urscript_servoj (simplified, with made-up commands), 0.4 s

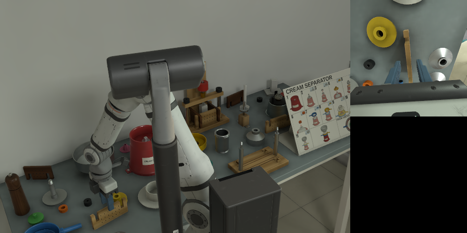R joints -39 18 131 0 31 112, 360 241 79, 0 0 -100, -96 -29 0, 35. Torso joints 420. Base. Camera -739 355 1065, 81 -28 -52, -36 -93 -6
servoj([-0.6760, 0.3139, 2.2797, 0.0028, 0.5452, 1.9501])
rq_move(174)
set_torso([0.420])
set_base([0.000, 0.000, 0.0000])

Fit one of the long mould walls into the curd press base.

servoj([-0.6772, 0.3702, 2.2917, 0.0034, 0.4749, 1.9503])
set_base([0.000, 0.000, -0.0001])
